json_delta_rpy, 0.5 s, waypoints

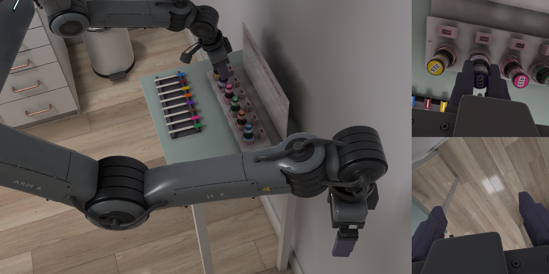R 640 -178 356, 0 0 -100, 0 -100 0, 94. L 394 460 94, 19 8 -98, 37 -93 0, 20. Base. Camera 492 -605 1162, -10 60 -79, 100 7 -7

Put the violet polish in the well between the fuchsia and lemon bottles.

{"right": {"position": {"x": 0.0, "y": 0.0, "z": 0.1}}, "left": {"position": {"x": -0.2, "y": -1.1, "z": -17.2}, "rotation": {"roll": 0.1, "pitch": -0.4, "yaw": 0.0}, "grip": 0.38}}
